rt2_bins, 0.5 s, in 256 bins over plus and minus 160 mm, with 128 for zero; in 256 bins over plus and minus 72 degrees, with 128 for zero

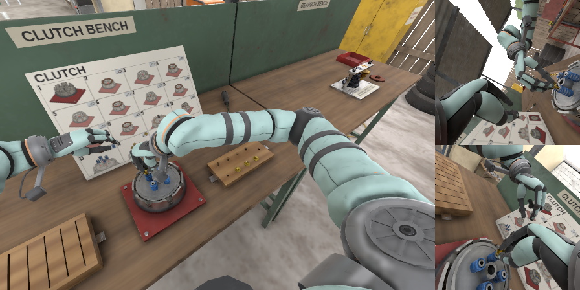R 469 -42 137, 9 6 -99, 79 61 11, 3, tips 13 33 104, 20 48 105, 6 48 104. L 539 22 195, 31 -65 -70, 11 75 -65, 5, tips 13 -27 105, 13 -52 106, 6 -37 62. Base. Head -29 41. Camera 118 -41 550, 60 -37 -71, -48 -87 5

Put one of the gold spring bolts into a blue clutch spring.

0 128 128 125 128 128 128 255 128 128 128 128 128 128 128 128 128 128 128 128 128 128 128 239 128 128 128 128 128 128 128 128 128 128 128 128 128 128
